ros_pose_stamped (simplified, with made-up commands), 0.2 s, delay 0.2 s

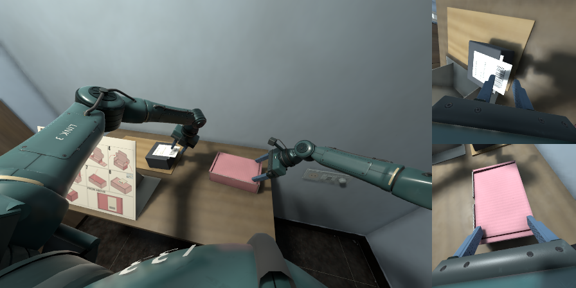R 544 -36 79, 5 66 -75, 100 -4 4, 95. L 546 341 101, -7 53 -85, 11 -84 -53, 38. Base. Camera 107 23 570, 73 21 -65, 28 -96 0
right_pose: {position: {x: 0.5440, y: -0.0364, z: 0.0787}, orientation: {x: -0.670, y: -0.653, z: -0.267, w: 0.232}}
right_gripper: {position: 0.0952}
left_pose: {position: {x: 0.5459, y: 0.3408, z: 0.1009}, orientation: {x: -0.959, y: -0.061, z: 0.018, w: 0.275}}
left_gripper: {position: 0.0382}
base: {forward: 0.0000, left: 0.0000, turn_left: 0.000}

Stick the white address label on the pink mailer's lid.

right_pose: {position: {x: 0.5435, y: -0.0360, z: 0.0610}, orientation: {x: -0.673, y: -0.655, z: -0.260, w: 0.225}}
left_pose: {position: {x: 0.5461, y: 0.3561, z: 0.0882}, orientation: {x: -0.959, y: -0.061, z: 0.019, w: 0.275}}
base: {forward: 0.0000, left: 0.0001, turn_left: 0.000}
